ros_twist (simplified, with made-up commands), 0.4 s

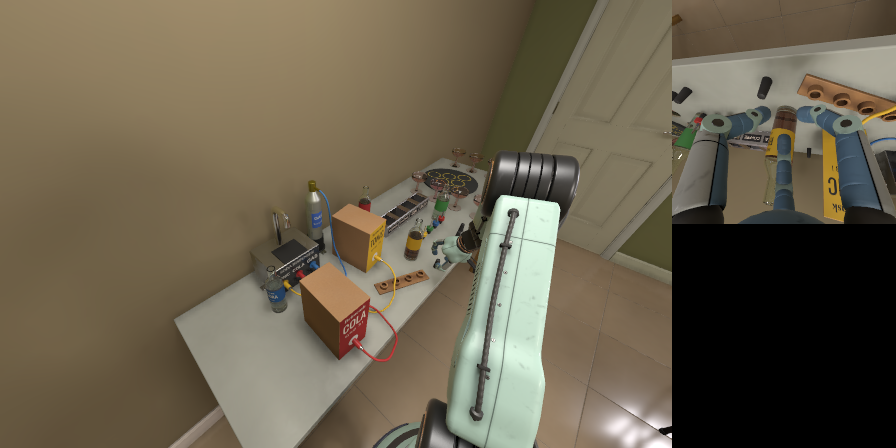R 318 -539 106, 45 -19 -88, 51 86 8, 35, tips 0 -26 147, 22 13 147, -22 13 147. Base. Head -38 38. Camera 38 157 771, 62 -49 -62, -62 -79 0

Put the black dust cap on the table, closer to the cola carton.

twist: {linear: {x: -0.019, y: -0.099, z: -0.056}, angular: {x: 0.00, y: -0.12, z: -0.13}}
gripper: {position: 0.036}
thumb: {thumb_x: 0.000, thumb_y: 0.000, thumb_z: 0.000}
index: {index_x: 0.000, index_y: 0.000, index_z: 0.000}
middle: {middle_x: 0.000, middle_y: 0.000, middle_z: 0.000}
cmd_vel: {linear: {x: 0.000, y: 0.000}, angular: {z: 0.000}}
head: {pan: 0.00, tilt: 0.00}
